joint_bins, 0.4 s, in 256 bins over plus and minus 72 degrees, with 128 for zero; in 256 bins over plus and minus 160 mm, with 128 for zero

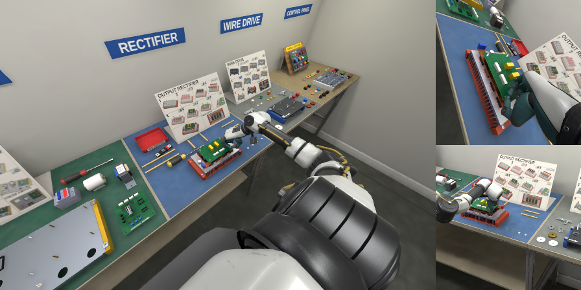R joints 0 57 93 84 -59 -45, 427 -442 79, 6 5 -100, 77 64 8, 1, tips 19 34 106, 19 56 107, 6 45 63, -10 43 56, -22 42 51. Torso joints 447. Base. Head -39 48. Camera 51 -55 698, 52 -42 -75, -63 -77 0

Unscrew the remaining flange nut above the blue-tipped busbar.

130 127 127 128 125 125 0 127 119 133 126 136 133 128 128 128 128 128 128 128 128 128 128 128 128 128 128 128
